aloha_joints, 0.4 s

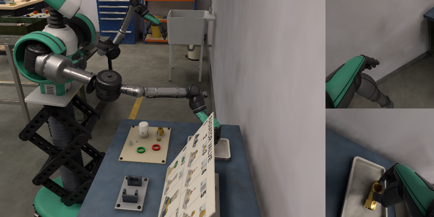R joints 78 16 -75 37 -145 68 -125, 707 -262 47, -10 -18 -98, 87 -49 0, 12, tips 15 28 124, 15 66 125, 7 44 63, -10 42 56, -22 41 51. L joints 31 47 25 118 53 -115 5, 420 424 299, 0 0 -100, -100 0 0, 96, tips 15 12 123, 21 -106 124, 4 -106 125, -13 -107 122, -28 -104 102. Torso joints 273. Base. Camera 591 -1225 726, -7 87 -48, 100 7 0
[0.542, 0.814, 0.434, 2.053, 0.934, -2.005, 0.090, 1.00, 0.015, 0.012, 0.123, 0.021, -0.106, 0.124, 0.004, -0.106, 0.125, -0.013, -0.107, 0.122, -0.028, -0.104, 0.102, 1.359, 0.278, -1.310, 0.645, -2.533, 1.193, -2.181, 0.12, 0.015, 0.028, 0.124, 0.015, 0.066, 0.125, 0.007, 0.044, 0.063, -0.010, 0.042, 0.056, -0.022, 0.041, 0.051, 0.273, 0.000, 0.000, 0.000]

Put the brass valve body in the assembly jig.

[0.542, 0.814, 0.435, 2.053, 0.934, -2.005, 0.090, 1.00, 0.015, 0.012, 0.123, 0.021, -0.106, 0.124, 0.004, -0.106, 0.125, -0.013, -0.107, 0.122, -0.028, -0.104, 0.102, 1.400, 0.342, -1.301, 0.785, -2.530, 1.366, -2.068, 0.00, 0.016, 0.050, 0.117, 0.019, 0.045, 0.118, 0.007, 0.045, 0.063, -0.010, 0.043, 0.055, -0.021, 0.041, 0.051, 0.274, 0.000, 0.000, 0.000]
